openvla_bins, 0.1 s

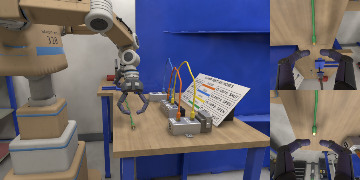R -6 102 709, 5 99 -11, 99 -3 12, 23, tips 0 -20 130, 0 19 130. L -71 -14 1177, -4 83 55, -99 4 -13, 24, tips 0 20 130, 0 -20 130. Base. Camera 1063, -1 -97 -24

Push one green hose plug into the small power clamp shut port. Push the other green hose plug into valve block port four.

127 134 129 128 128 128 34 128 130 127 128 125 127 129 134 130 128 129 127 35 128 125 127 128 132 126 128 128 128
